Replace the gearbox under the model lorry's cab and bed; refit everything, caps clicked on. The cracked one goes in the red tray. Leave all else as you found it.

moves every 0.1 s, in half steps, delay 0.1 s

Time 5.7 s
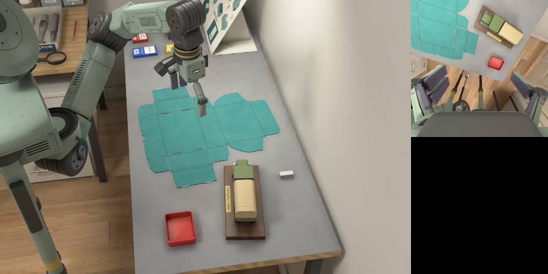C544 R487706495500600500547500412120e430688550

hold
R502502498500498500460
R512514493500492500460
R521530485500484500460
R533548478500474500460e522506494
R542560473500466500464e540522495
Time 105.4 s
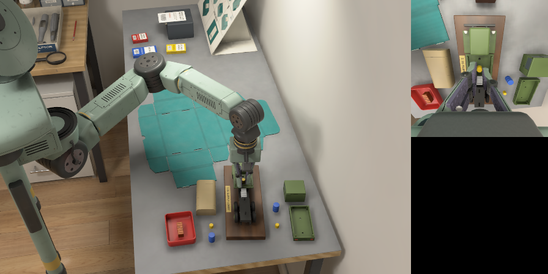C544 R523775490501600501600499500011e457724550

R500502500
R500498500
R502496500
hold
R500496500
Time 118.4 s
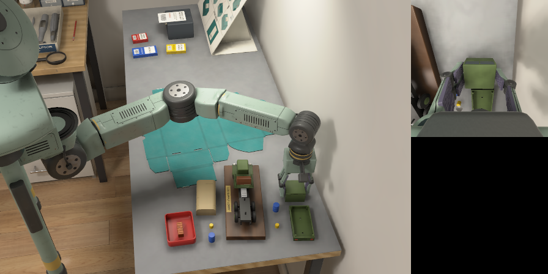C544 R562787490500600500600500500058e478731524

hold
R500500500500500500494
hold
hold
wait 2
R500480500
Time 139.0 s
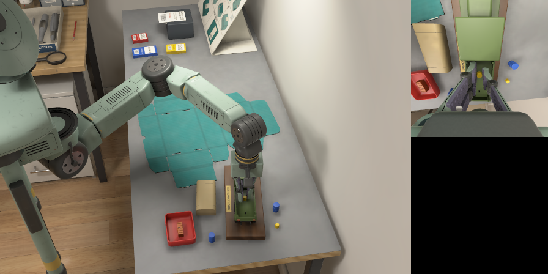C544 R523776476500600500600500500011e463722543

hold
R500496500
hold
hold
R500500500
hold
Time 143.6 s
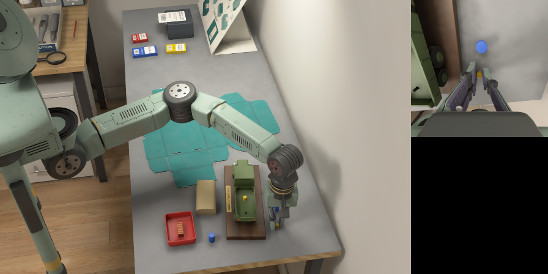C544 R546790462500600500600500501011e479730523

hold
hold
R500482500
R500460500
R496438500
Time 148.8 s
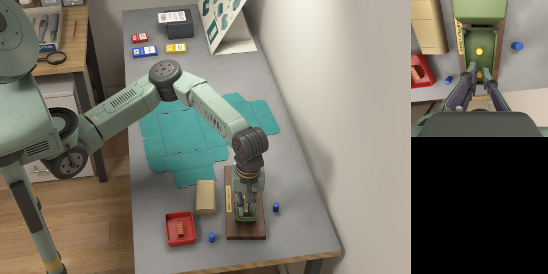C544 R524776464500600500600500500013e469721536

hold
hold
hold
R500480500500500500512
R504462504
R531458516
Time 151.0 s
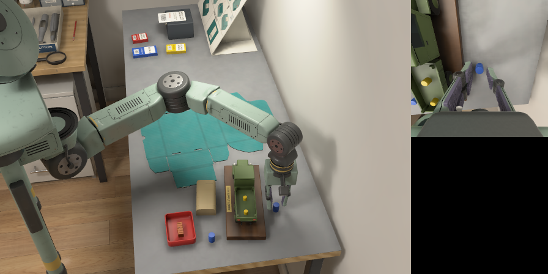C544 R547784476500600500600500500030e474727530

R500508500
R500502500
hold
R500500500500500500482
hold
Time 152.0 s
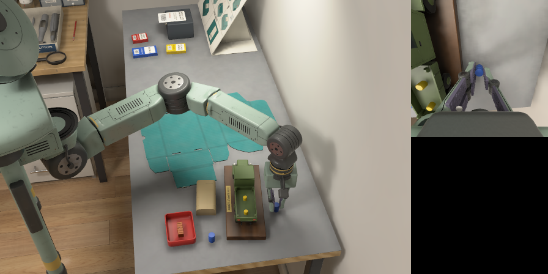C544 R547786476500600500600500500016e475728530

R500500500500500500495
hold
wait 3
R500482500
R498462500
R490442499
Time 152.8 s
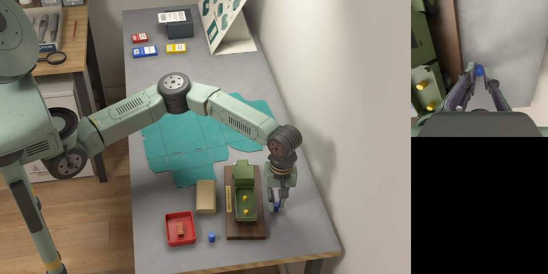C544 R547785476500600500600500500016e475727530

R476430500
R456426499
R438426498
R426432497
R424448497
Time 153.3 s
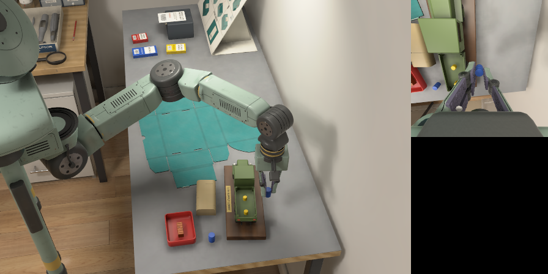C544 R538766475501600500600499500016e469718534

R438488498
R460528499
R482542499
R494538498
R500522500
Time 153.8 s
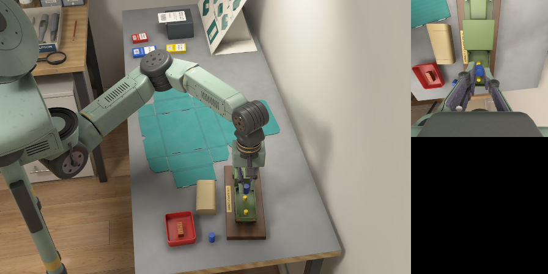C544 R524765475500600500600500500016e463716541

hold
R500500500
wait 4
R500502500
R500506500
R500508500
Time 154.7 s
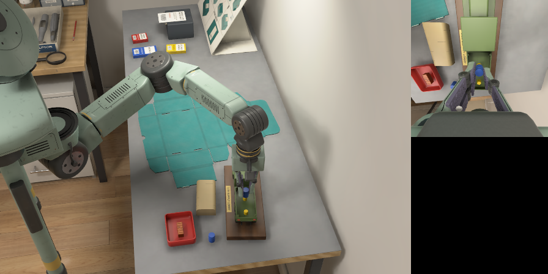C544 R524768475500600500600500500016e464717541

R500510500
R500510500
R500510500
R500512500
R500512500
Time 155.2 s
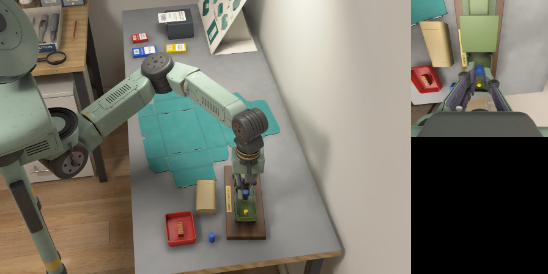C544 R524770475500600500600500500016e464718542

R500508500
R500504500
hold
hold
R500502500500500500514
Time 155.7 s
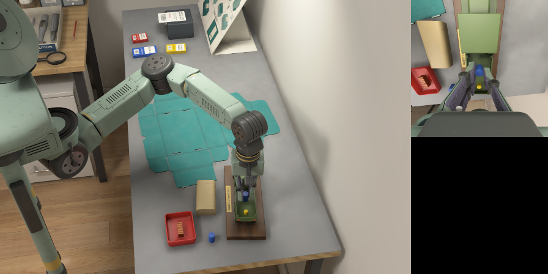C544 R524772475500600500600500500016e464719542

hold
hold
hold
hold
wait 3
R500482498
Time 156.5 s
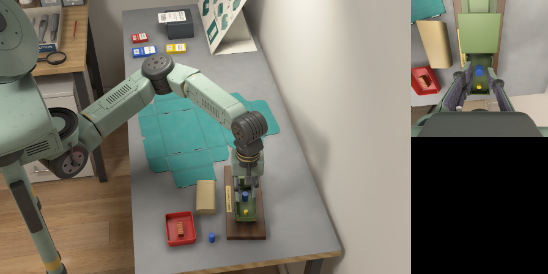C544 R524772475500600500600500500030e464719542

R496466494
R476466476
R453478455
R440496440
R433512430
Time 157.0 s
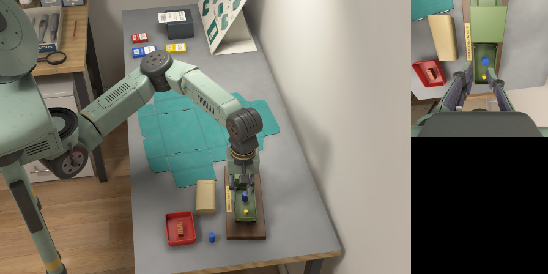C544 R518766469501600500600499500030e464715541

R433526430
R435536436
R448548447e521520483
R463556464
R483550483
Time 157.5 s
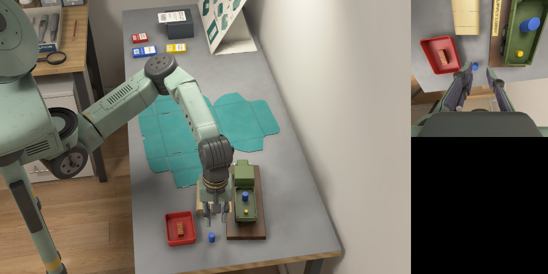C544 R501774452501600500600499500030e468716536

R496536496
R500520500
hold
R500500500
hold
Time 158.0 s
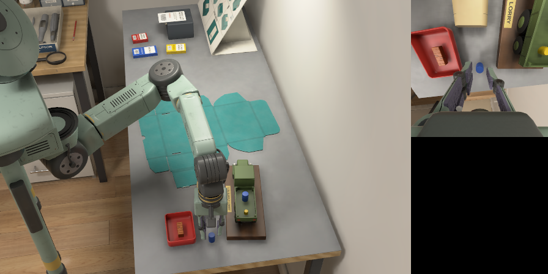C544 R499782450500600500600500500030e469720535

hold
R502508500
R502516500
R500518500
R500514500
hold
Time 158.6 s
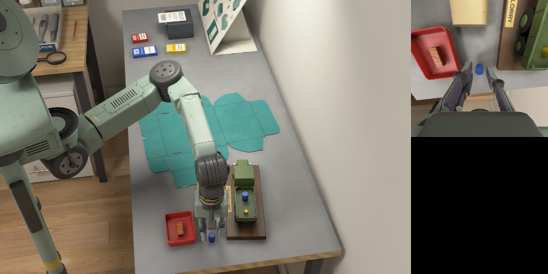C544 R499785450500600500600500500030e470721535

hold
R500500500500500500482
hold
hold
hold
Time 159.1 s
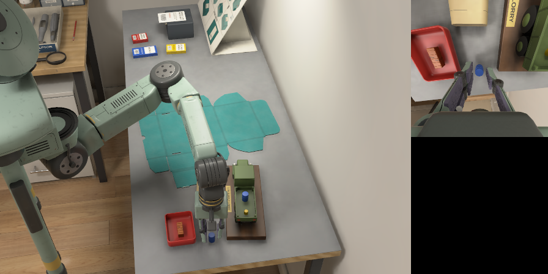C544 R499786450500600500600500500025e470721535

hold
hold
R500500500500500500495
hold
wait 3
R500482500
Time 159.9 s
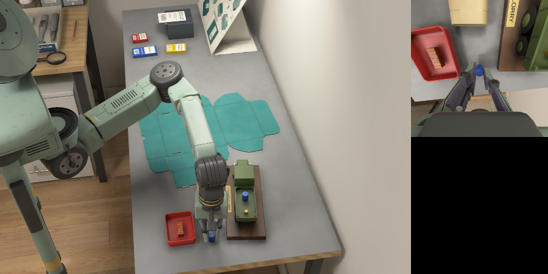C544 R499786450500600500600500500016e470721535

R502460500
R513438507
R527428514
R550426525
R564432532
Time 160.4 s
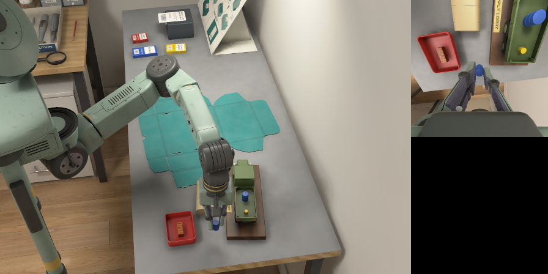C544 R504772452500600500600500500016e468716535

R575438539
R575452539
R562488532
R546524523
R523542510
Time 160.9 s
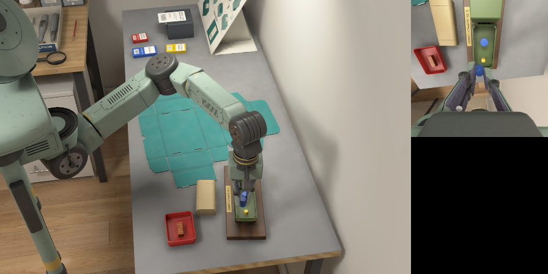C544 R522761461500600500600500500016e468713533

R508538501
R500522498500500500500
hold
hold
hold
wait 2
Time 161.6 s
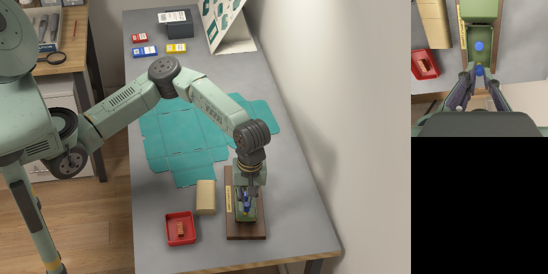C544 R524768462500600500600500500016e469716533

hold
R500502502
R500506502
R500510502
R500510500
R500510500
R500512500
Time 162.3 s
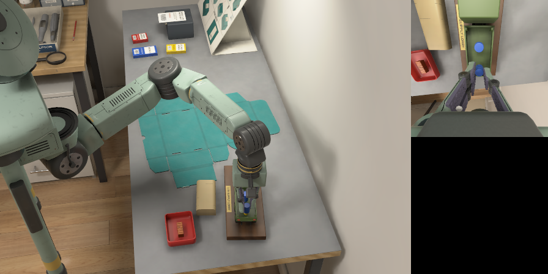C544 R524769462500600500600500500016e469717534

R500514500
R500512500
R500506500
hold
hold
R500502500500500500514
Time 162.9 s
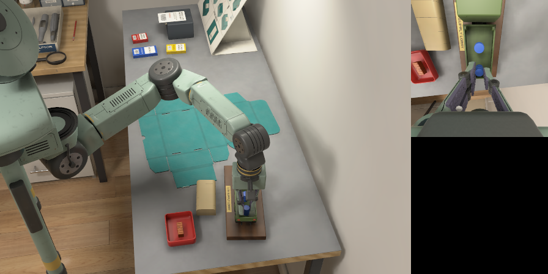C544 R524772462500600500600500500016e470718534

hold
R500502500
hold
hold
hold
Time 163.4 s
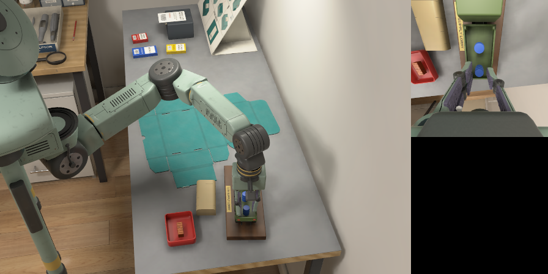C544 R524772462500600500600500500030e470718534

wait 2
R500482500500500500540
R496466504
R477458518
R456460535
R439470550
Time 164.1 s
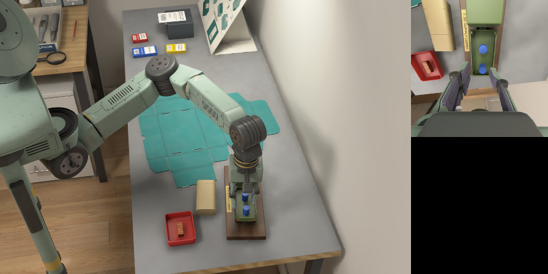C544 R520765465500600500600500500045e468715536

R428486561
R424500563
R424510561
R434532555
R447554544
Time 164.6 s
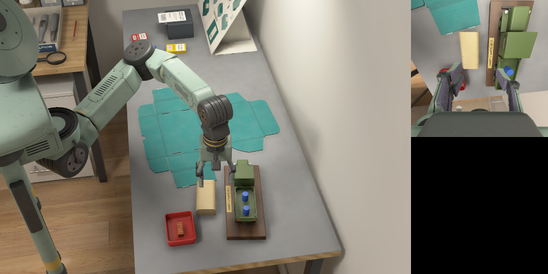C544 R501764481501600500600499500070e450714552

R470568524
R488572507
R498560500e506538506
R502538500e504526504
R500520500
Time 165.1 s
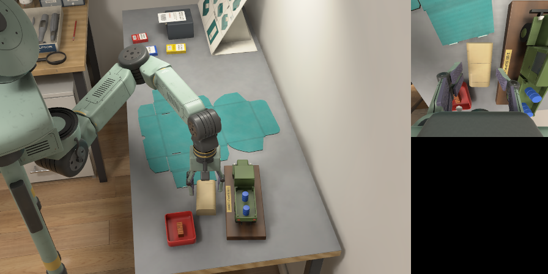C544 R495780485500600500600500500070e444723560

R500506500
hold
R500500500
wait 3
R500512500
R500522498
R500526498
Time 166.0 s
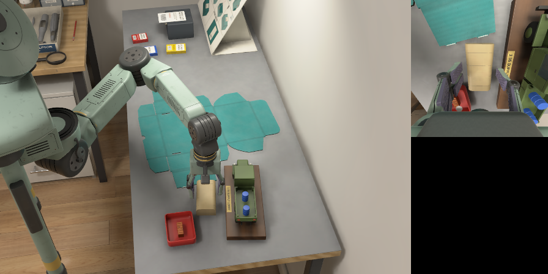C544 R495784485500600500600500500070e444725560

R500524500
R500520500
R500512500
R500506500
hold
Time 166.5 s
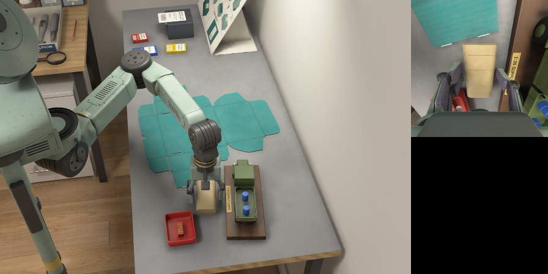C544 R495789485500600500600500500070e445728560

hold
R500500500500498500483
hold
hold
hold
hold
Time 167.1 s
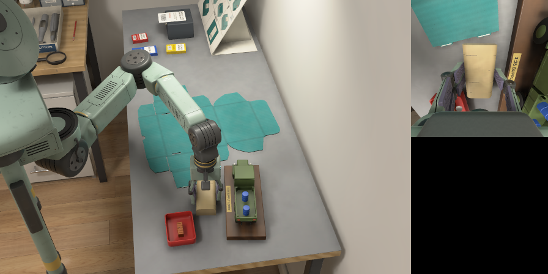C544 R495789485500600500600500501058e445728560

hold
R500500500500500500494
hold
hold
hold
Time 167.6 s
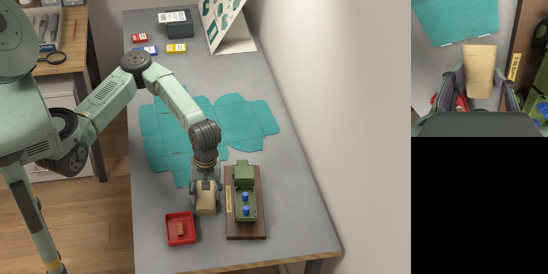C544 R495789485500600500600500501057e445728560

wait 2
R500484500
R500464500
R500442500
R502426500
R516416493
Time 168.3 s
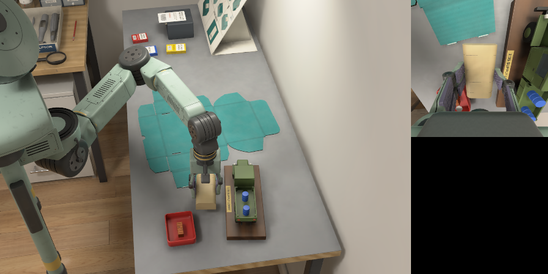C544 R495779485500600500600500501057e444724560

R533418482
R552428470
R568438463
R575450461
R575460459
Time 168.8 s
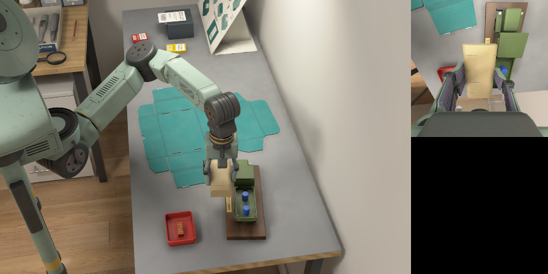C544 R508759478499600500600501501057e453714551

R573484459
R566512465
R543544479
R516564493
R500558500
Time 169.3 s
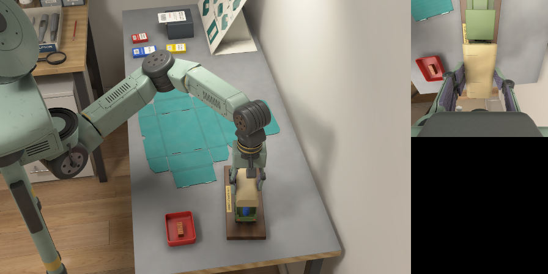C544 R524762470499600500600501501057e465713537

R498542502
R500522500
R500506500
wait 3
R500500500500502500500
hold
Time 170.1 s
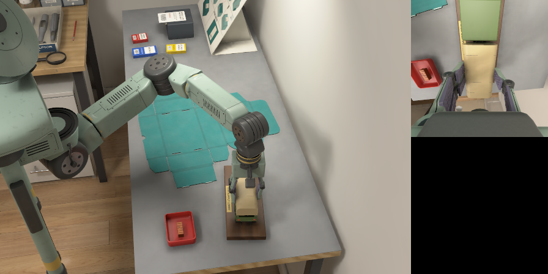C544 R524769470500600500600500501057e466717539

hold
hold
R500504500
R498508500
R498510500
R500508500
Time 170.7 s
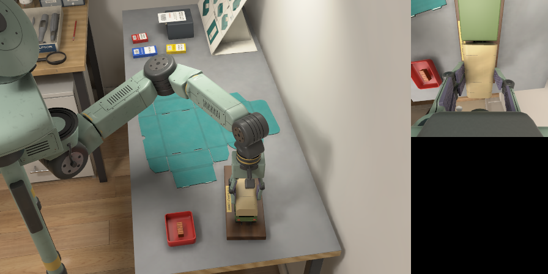C544 R523770470500600500600500500057e466718539

R500508500
R500508500
R500506500
hold
hold
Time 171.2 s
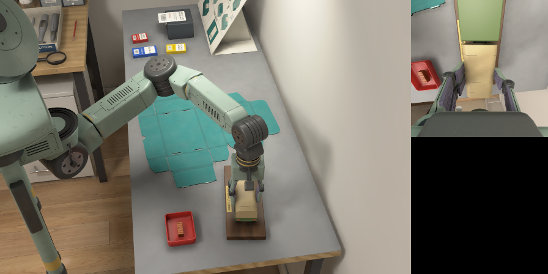C544 R523772470500600500600500500057e466719539

R500502500500500500513
hold
hold
hold
hold
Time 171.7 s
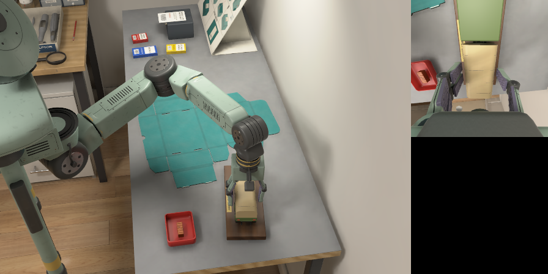C544 R523772470500600500600500500070e466719539

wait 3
R500482500
R500460500
R498436498
R492420495
R473414486
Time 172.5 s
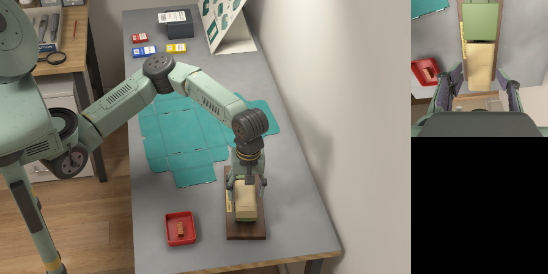C544 R523764470500600500600500500070e465715538

R452418475
R444432472
R446448472
R458476477
R475504486
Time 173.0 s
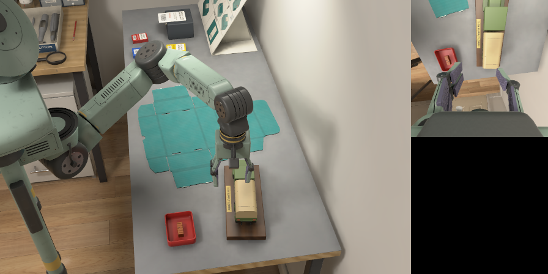C544 R511744464500600500600500500070e462704536

R487510493
hold
hold
hold
hold
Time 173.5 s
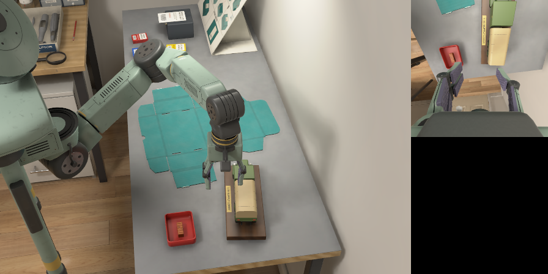C544 R508744462500600500600500500070e461704536

hold
hold
hold
hold
hold
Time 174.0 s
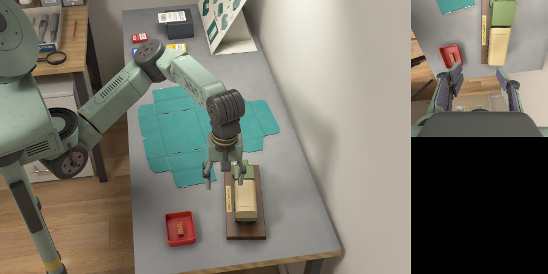C544 R508744462500600500600500500070e461704536

done
